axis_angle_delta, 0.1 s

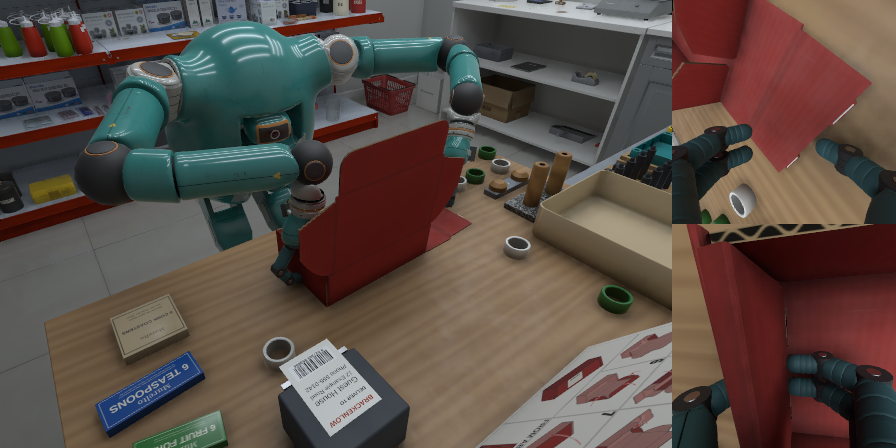R 512 -149 802, 2 -15 -99, -1 99 -15, 5, tips 0 -13 127, 12 10 128, -12 10 128. L 514 229 829, 32 -47 -83, -46 69 -56, 59, tips 0 39 137, 12 -38 139, -12 -38 138. Base. Camera 1023 -424 1335, -67 47 -58, 58 82 -2

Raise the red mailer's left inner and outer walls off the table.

right position: 0.0 -0.1 -1.3; rotation: -0.88 0.48 -0.04 1.1; gripper: 0.0; thumb: 0.0 0.9 -0.4; index: 0.0 -0.5 -0.1; middle: 0.0 -0.6 -0.2
left position: 0.1 -0.7 -0.1; rotation: -0.38 0.84 -0.39 0.1; gripper: 6.0; thumb: 0.0 0.0 0.0; index: 0.0 0.0 0.0; middle: 0.0 0.0 0.0
base: 0.0 0.0 0.0
